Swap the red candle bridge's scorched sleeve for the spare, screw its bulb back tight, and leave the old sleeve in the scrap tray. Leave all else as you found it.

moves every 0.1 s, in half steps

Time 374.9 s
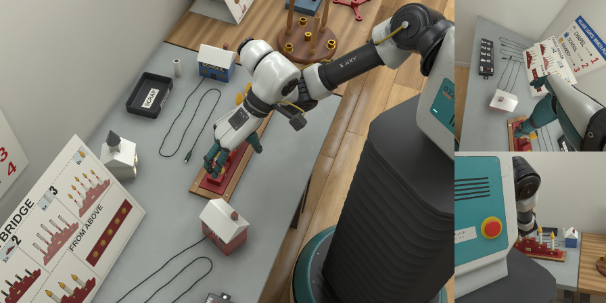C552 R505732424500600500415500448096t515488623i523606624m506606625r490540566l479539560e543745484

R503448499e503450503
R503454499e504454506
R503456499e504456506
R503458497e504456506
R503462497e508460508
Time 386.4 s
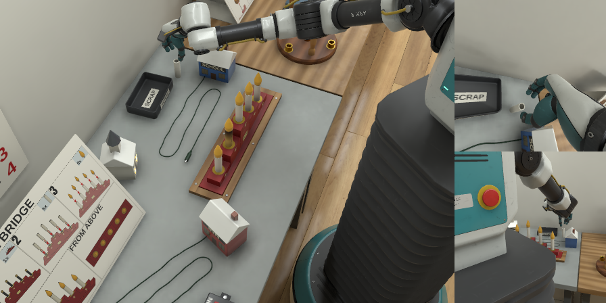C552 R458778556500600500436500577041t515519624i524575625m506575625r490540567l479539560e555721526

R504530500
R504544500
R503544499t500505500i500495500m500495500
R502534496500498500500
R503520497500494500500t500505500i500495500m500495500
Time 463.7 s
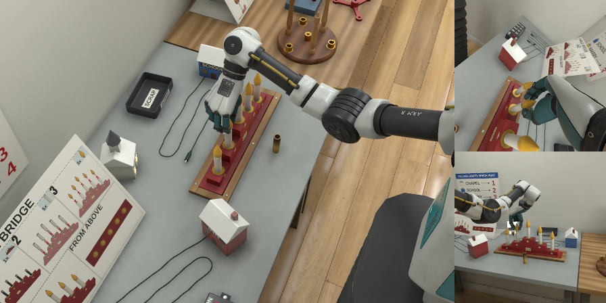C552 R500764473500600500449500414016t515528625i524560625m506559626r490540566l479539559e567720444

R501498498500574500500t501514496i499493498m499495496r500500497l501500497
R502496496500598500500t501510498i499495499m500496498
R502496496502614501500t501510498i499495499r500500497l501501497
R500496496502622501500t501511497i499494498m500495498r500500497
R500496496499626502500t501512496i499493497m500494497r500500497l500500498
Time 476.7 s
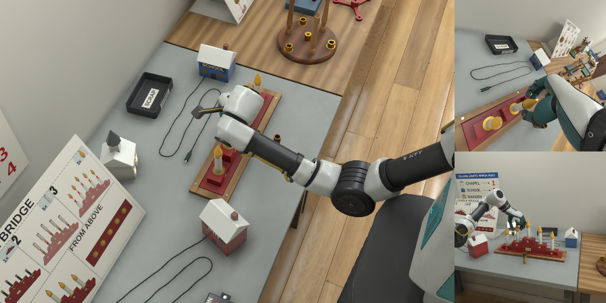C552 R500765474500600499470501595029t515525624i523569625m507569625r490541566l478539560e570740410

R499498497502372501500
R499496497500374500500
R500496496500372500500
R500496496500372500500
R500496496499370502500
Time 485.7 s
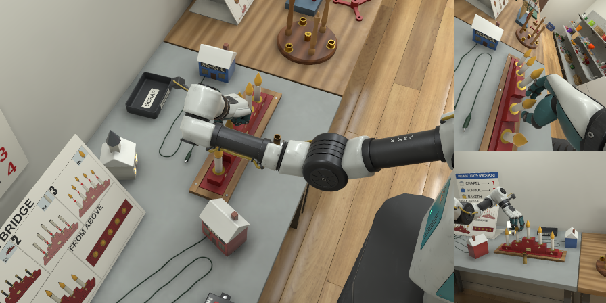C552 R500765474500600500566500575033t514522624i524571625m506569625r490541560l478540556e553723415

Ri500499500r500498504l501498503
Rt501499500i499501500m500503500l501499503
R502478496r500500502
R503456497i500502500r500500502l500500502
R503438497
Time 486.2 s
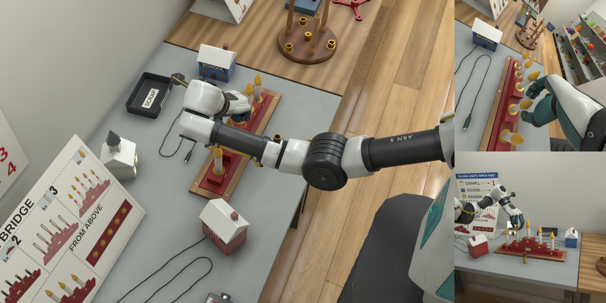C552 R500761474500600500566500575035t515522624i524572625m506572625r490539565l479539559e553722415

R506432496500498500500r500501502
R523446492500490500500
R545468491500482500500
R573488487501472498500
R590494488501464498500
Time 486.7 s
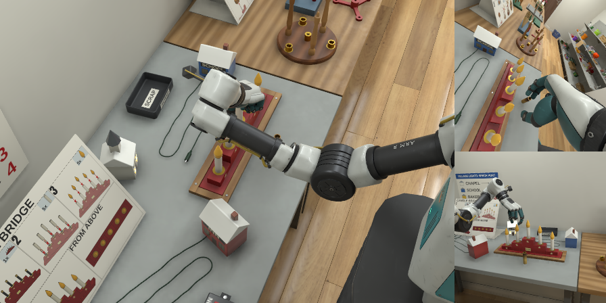C552 R510752473500600500555500583035t515522624i524572625m506572625r490540566l479539560e558729413

R595498496500454500500
R587498510500448500500
R572498524501442498500
R565498531501438498500t500498500i500502500m500501500
R555510534501434498500
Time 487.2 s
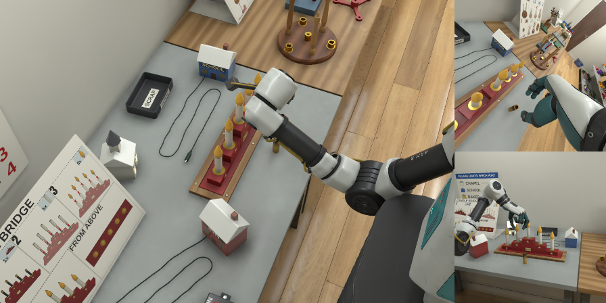C552 R529753477500600500512500599037t515521624i524573625m506573625r490540566l479539560e579745413

R548526531500432500500
R534548518500436500500
R518566508500440500500
R506580500502444501500
R501586498501448503500
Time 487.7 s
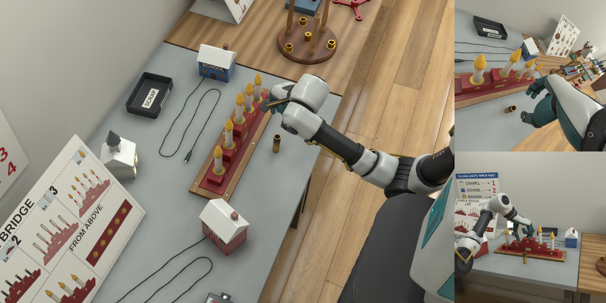C552 R534767481501600500462500593038t515520624i524574625m506573625r490540566l479539560e604751420

R499578497499456502500
R501566498499464502500
R501546498500474500500
R499528497500482500500
R499510497
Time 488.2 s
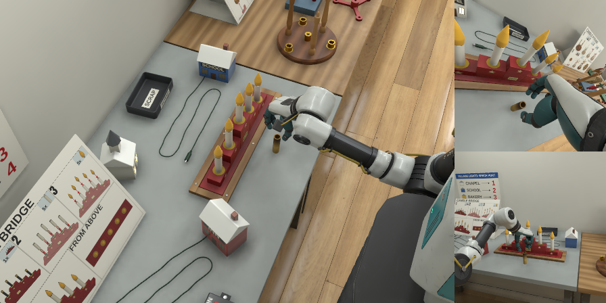C552 R534780481501600500441500580038t515520624i524574625m506573625r490540566l479539560e615751422

hold
hold
R498498499
hold
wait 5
R496496498
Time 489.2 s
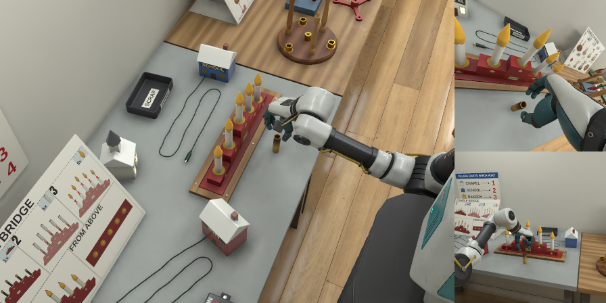C552 R534781481500600500440500580038t515520624i524574625m506573625r490540566l479539560e616751422

hold
hold
hold
R497512501
R497526503
R497536501
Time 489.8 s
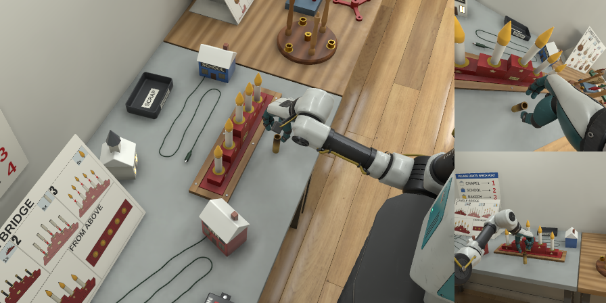C552 R534783482500600500440501580038t515520624i524574625m506573625r490540566l479539560e615751422

R498534499t500505500i500495500m500495500
R501526498502496501500
R501516498502494501500t500505500i500495500m500495500
Rt500504500i500495500m500495500
Rt500504500i500495500m500495500
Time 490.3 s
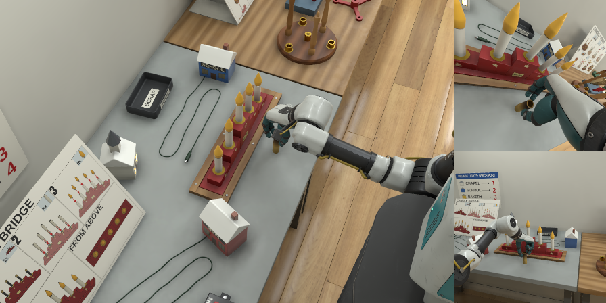C552 R534789482500600500438500579026t515526624i524568625m506567625r490540566l479539560e616752420

R499498497500502500500t500504500i500495500m500495500
Rt500504500i500495500m500495500
Rt500504500i500495500m500495500
R499496497500502500500t500504500i500495500m500495500
Rt499500500i500495500m500499500
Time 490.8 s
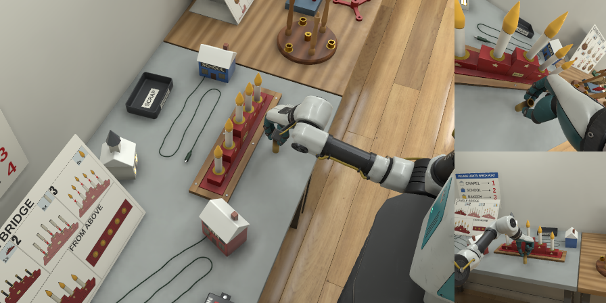C552 R533789482500600500439500580014t515530625i524560626m506560626r490540566l479539560e616752420

R501496498500502500500i500494500
R501498498500502500500t500506498i499498499m500497498
Rt502514496i499497498m500494497r500500498l500500498
Rm500494498r500500497l501500497
Rt502513497i499495498m500494498r500500497
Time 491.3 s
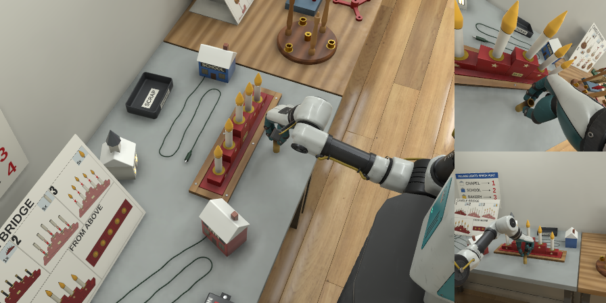C552 R534789482500600500440500580011t515532624i524558625m506560625r490540564l479539558e615752420

Rm500493497r500500497l501501497
R498486499t501513497i498494498m500492497r500500497
R498466499t501513496r500500497l500500498
R498440499r500500497l500500498
R499414497t501514496i499493498l500500498
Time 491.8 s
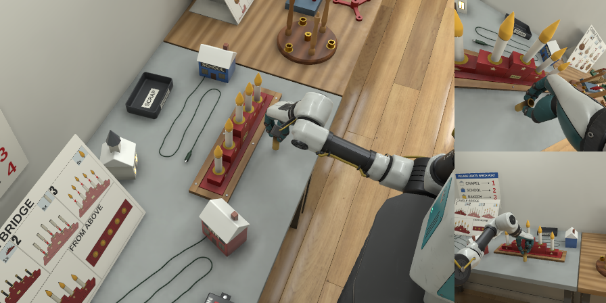C552 R533784482500600500440500580011t515532624i524558625m507560626r490540560l479540554e615752421

R501398498m499491496r500501497l500501498
R501386498t501515495l500501498
R501386498t502517494i498492497m499490495
R498382499500500500500r500501499l500501499
R499382497501500503500
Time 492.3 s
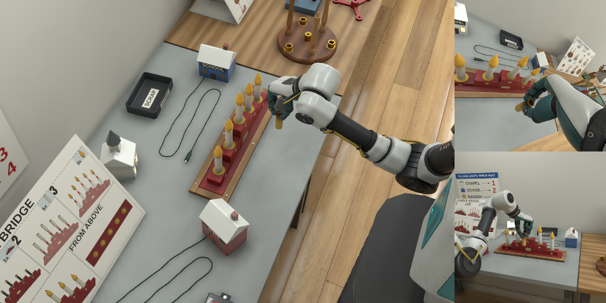C552 R534759482500600500441499580010t516533624i524557625m506559625r490541557l478541551e611748430

R500382496503500508500m500491496r499501499
R503390497506500516500
R504400495511500524500
R506422496515500532500
R507450494516500535500
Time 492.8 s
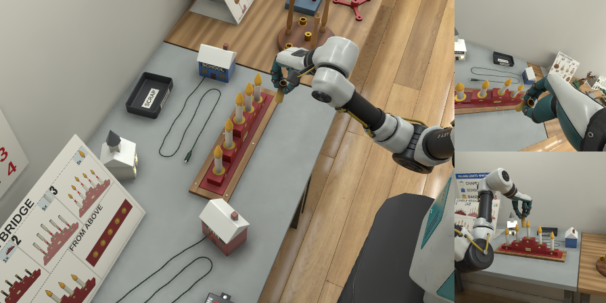C552 R534734482485599507442485580010t516533624i524557625m506559625r490542556l478542551e613743440

R505474493513500531500
R502488494509498521500
R498494495505498513500
R497496497502500505500
hold
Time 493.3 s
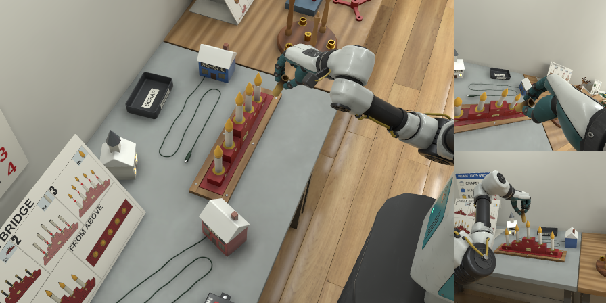C552 R534731482468594514445470578010t516533624i524557625m506559625r490542556l478542551e626741443

hold
hold
hold
B500499502
B499495510
Rt500517494r500501500 B498490521
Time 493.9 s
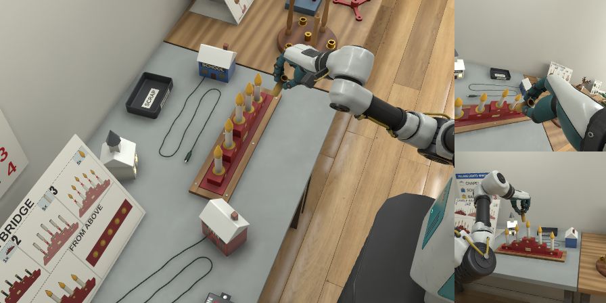C552 R533731482469594513445470578010t516533624i524557625m506559625r490542556l478542551e625741444

B497484532
R501500503 B497479542
B497475551
B496471560
B496466568
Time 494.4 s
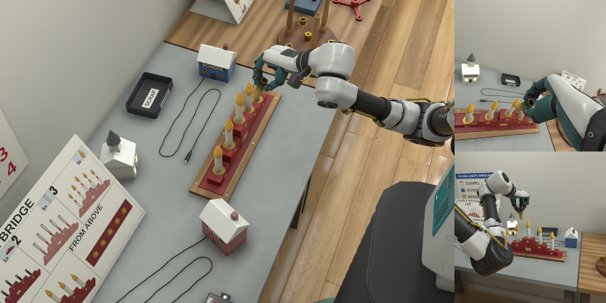C552 R519731479467594508433470568010t515533624i524557625m506559625r490543556l478542551e617741457

B496464573
B496462577
B495460582
B495460582
B495460581
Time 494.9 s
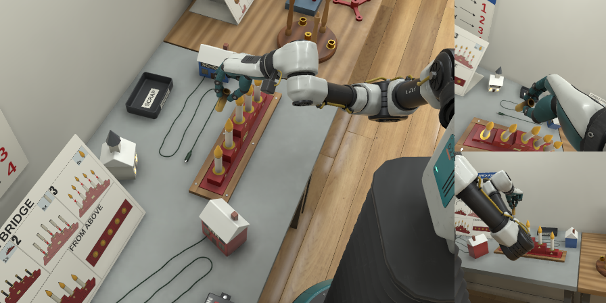C552 R496731470466594498416470546010t515533624i524557625m506559625r490543556l478542551e596741475

B496461579
B496463576
B496464573
B496468565
B496472557
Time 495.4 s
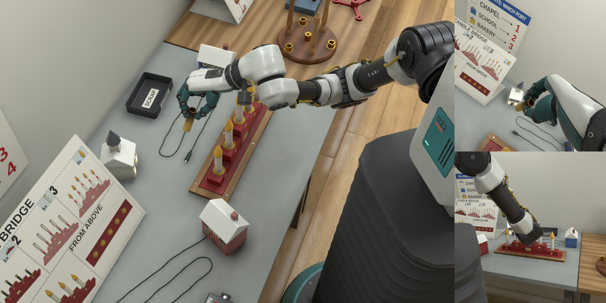C552 R478731455468594489407470522010t515533624i524557625m506559625r490543556l478542551e572741486

B496477548
B497482538
B498487527
B499491517
hold
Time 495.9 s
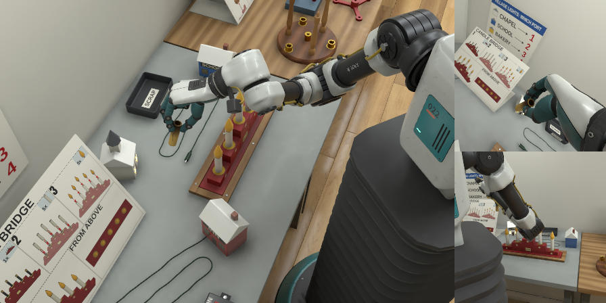C552 R471731446469594485405470510010t515533624i524557625m506559625r490543556l478542551e560742488

hold
hold
hold
hold
Rt502517495
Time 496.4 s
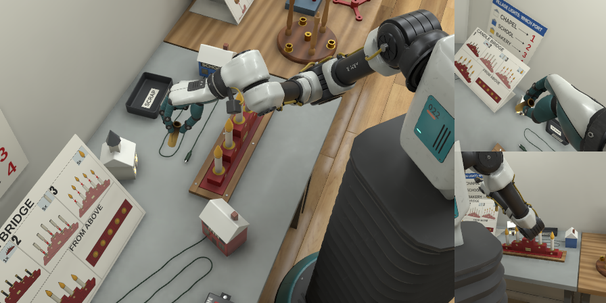C552 R471731445469594485405470510010t515533624i524557625m506559625r490543556l478542551e560741489

hold
hold
hold
R494506510503502497500
R483520525508504492500
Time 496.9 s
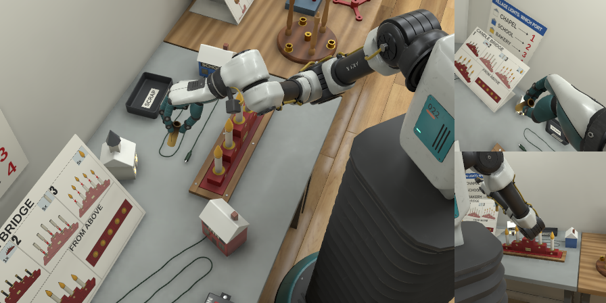C552 R470732446470594486405471510010t515533624i524557625m506559625r490543556l478542551e560741490

R470536550514506486500
R462546564518506484500
R459548578518508482500
R458546584518510482500
R460540590516512483500
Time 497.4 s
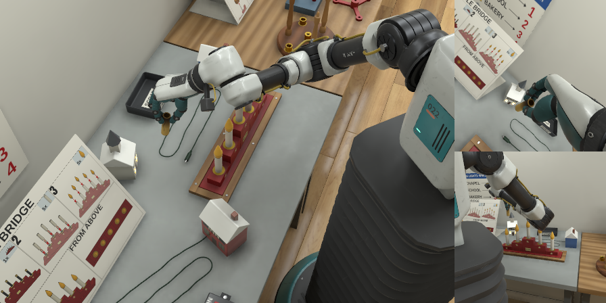C552 R462743463482598500402482512010t515533624i524557625m506559625r490543556l478542551e556731501

R463536593515514485500
R464532597512514486500
R466528601510514487500
R468522602505516489500
R469520606502518490500
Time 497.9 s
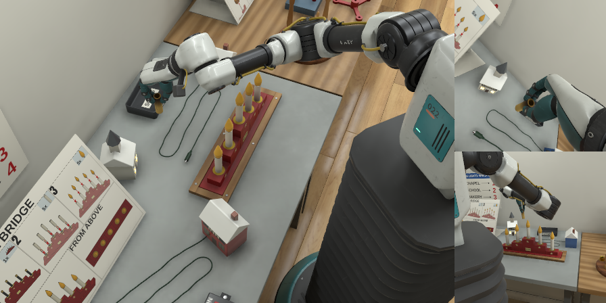C552 R453751487495599510403493522010t515533624i524557625m506559625r490543556l478542551e552721509

R470514607500518496500
R470510607497518497500
R474504608496518500500
R475500607492518503500
R481496598493518506500
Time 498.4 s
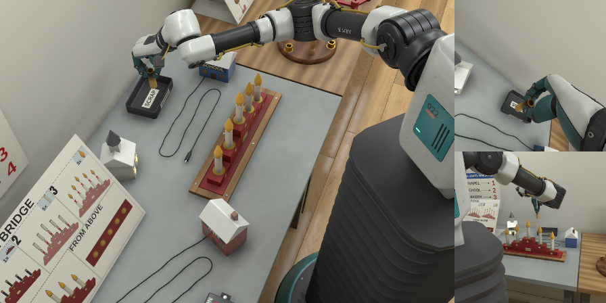C552 R446754513499600507407497537010t515533624i524557625m506559625r490543556l478542551e550710516

R485498583492516508500
R489514563493514506500
R494536545496510505500
R496564524
R500580511
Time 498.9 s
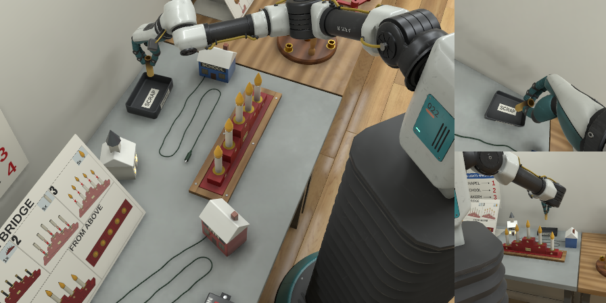C552 R443761528496600502411496546010t515533624i524557625m506559625r490543556l478542551e549711514

R502578501
R503564499
R503542499
R502524496
R502508496
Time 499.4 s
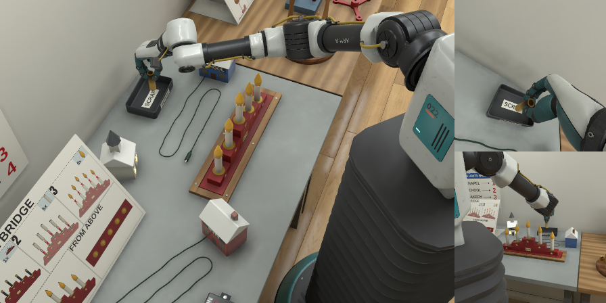C552 R443775528496600502411495546010t515533624i524557625m506559625r490543556l478542551e547720506

hold
R503496499
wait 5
R503494497
hold
hold
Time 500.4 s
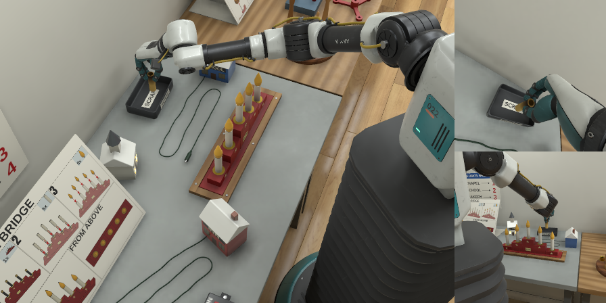C552 R443776528496600502411495546010t515533624i524557625m506559625r490543556l478542551e548721506

hold
R503512499498500499500
R503530499499500497500
R503546499
R501548498
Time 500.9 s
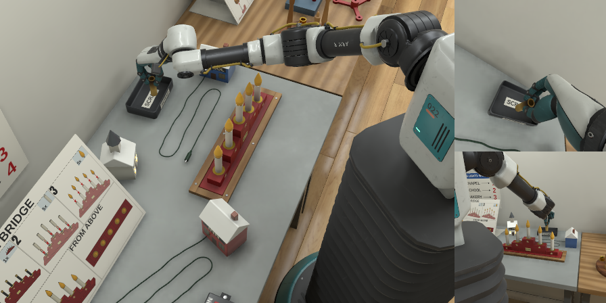C552 R443782528497600501411497546010t515533624i524557625m506559625r490543556l478542551e546723503

R502538496
R502526496
R503516497
R504510500t501513496i499495498m500493497
R503504499t500504499i500498499m500497499
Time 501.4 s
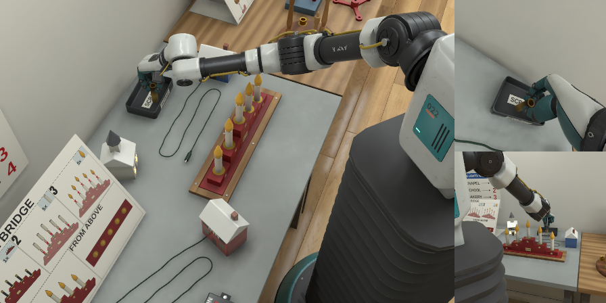C552 R443788528497600502411497546011t515532624i524557625m506559625r490543556l478542551e544725498

Rt500499500i500501500m500501500
Rt500497500i500503500m500503500
Rt500496500i500505500m500505500
Rt500487500i500515500m500515500r500499502l500499501
Rt500490500m500512500r500498506l501498505
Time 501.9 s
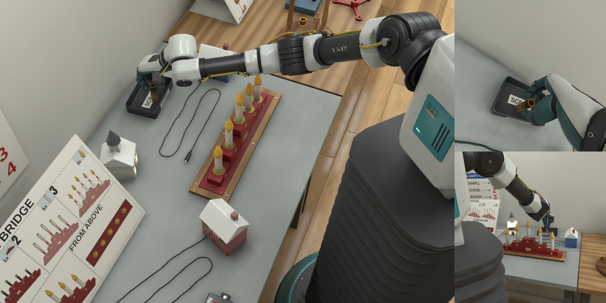C552 R443789528497600502411496546032t515523625i524568625m506570626r490542557l478541552e544726498

Rr500500505l500499504
Rt500499500m500501500r500500503l500499502
Rr500500502l500500502
R503482499r500500502
R503460499r500500502
R503430499t500494500i499506500m500507500r500500502l501500502
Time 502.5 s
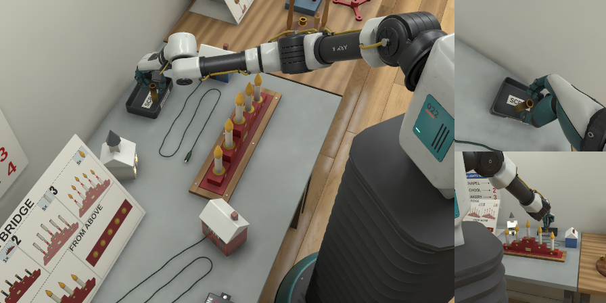C552 R443786528497600502411496546039t515520625i524574625m506574626r490541563l478540557e545725499

R505408498
R503390497r500500502
R503378497i500502500r500499501l500500501
R503380499r500499501
R503398497
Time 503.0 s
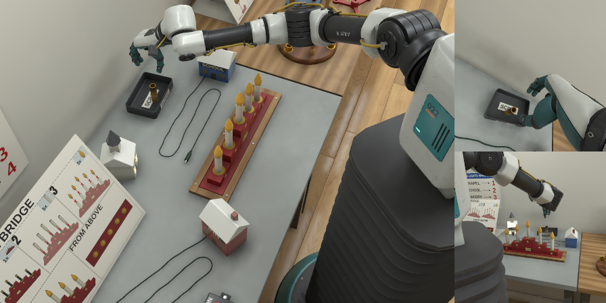C552 R443762528496600502411496546051t515514625i523580625m506581626r490541566l478540559e548712513

R503424497
R502450496
R501472498
hold
hold
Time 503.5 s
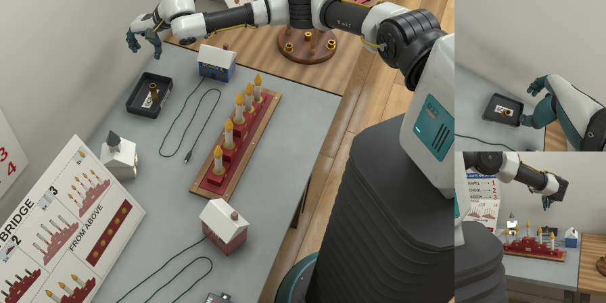C552 R443751528497600502411496546052t515514625i523580625m506581626r490540566l478540559e548704518

hold
hold
hold
hold
hold
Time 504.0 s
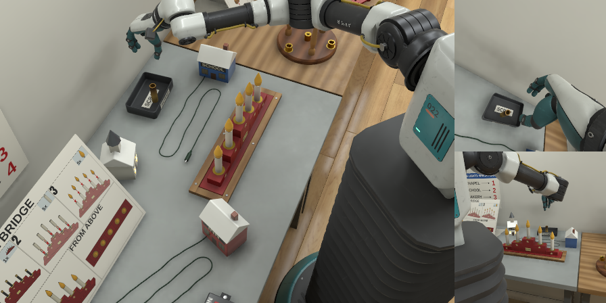C552 R443751528497600502411496546052t515514625i523580625m506581626r490540566l478540559e548704518

hold
hold
hold
hold
hold
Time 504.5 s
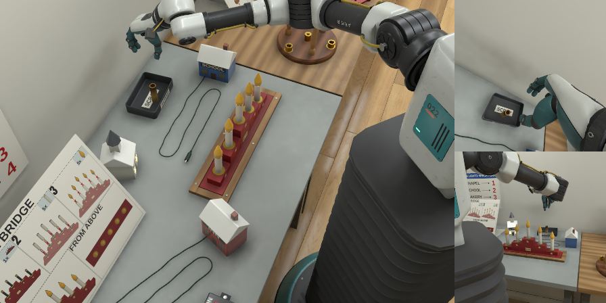C552 R443751528497600502411496546052t515514625i523580625m506581626r490540566l478540559e548704518

done
